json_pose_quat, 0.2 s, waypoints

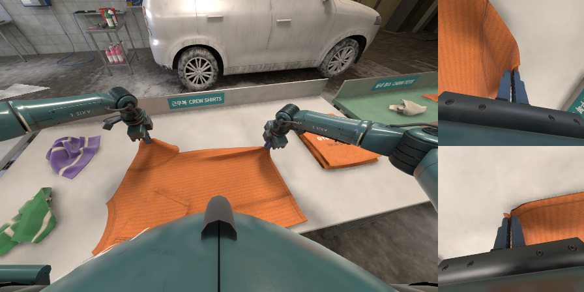R 570 -221 877, 21 5 -98, -96 -19 -22, 5. L 546 292 942, 17 4 -98, 97 19 18, 5. Base. Head 0 48. Camera 108 0 1391, 67 0 -74, 0 -100 0
{"right": {"position": [0.570, -0.221, 0.877], "rotation": [0.086, -0.767, 0.632, -0.067], "gripper": 0.005}, "left": {"position": [0.546, 0.292, 0.942], "rotation": [0.054, 0.634, 0.768, 0.071], "gripper": 0.005}, "base": [0.000, 0.000, 0.000], "head": [0.000, 0.837]}

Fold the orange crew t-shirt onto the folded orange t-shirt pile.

{"right": {"position": [0.564, -0.222, 0.881], "rotation": [0.101, -0.765, 0.631, -0.077], "gripper": 0.006}, "left": {"position": [0.528, 0.289, 0.955], "rotation": [0.066, 0.632, 0.767, 0.081], "gripper": 0.007}, "head": [-0.003, 0.836]}
